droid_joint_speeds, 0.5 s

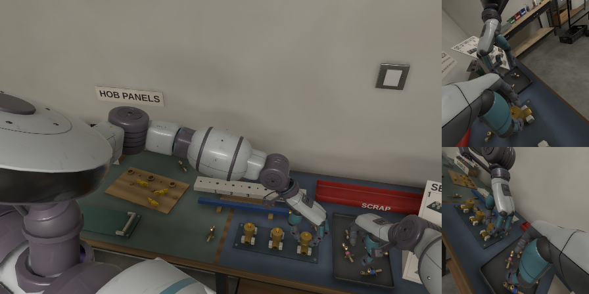R joints 111 66 -118 99 114 -26 -30, 689 -323 98, 3 12 -99, 70 70 11, 28, tips 21 24 153, 22 91 155, 9 54 93. L joints 95 20 -99 89 82 -41 -5, 678 -169 63, 2 1 -100, -27 96 0, 26, tips 22 -34 153, 35 -79 154, 8 -82 154. Torso joints 525. Base. Camera -62 -386 954, 66 47 -59, 56 -82 -3

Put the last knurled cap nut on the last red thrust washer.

[0.00, 0.00, 0.00, 0.00, 0.00, 0.00, 0.00, 0.77, 0.000, 0.000, 0.000, 0.000, 0.000, 0.000, 0.000, 0.000, 0.000, -0.19, -0.21, 0.36, -0.51, 0.74, -0.76, -1.81, 0.91, 0.000, 0.000, 0.000, 0.000, 0.000, 0.000, 0.000, 0.000, 0.000, -0.001, 0.000, 0.000, 0.000]
